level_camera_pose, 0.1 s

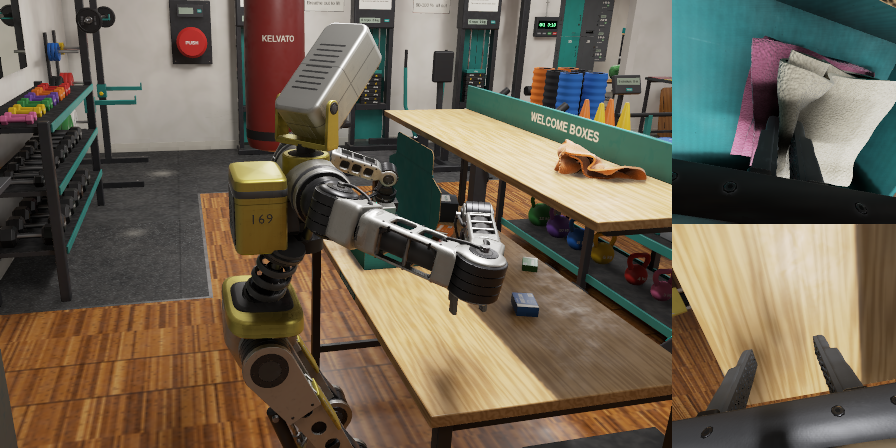R 301 619 1245, 0 100 0, 97 0 23, 59. L 158 699 1959, -6 97 25, -23 -26 94, 12. Base. Camera 750, 1 33 94, 100 -2 0
R575655561500600500597500523059 L540675740494597525477474594012 B500500500

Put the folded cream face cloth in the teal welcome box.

L540676739494597525477474594006
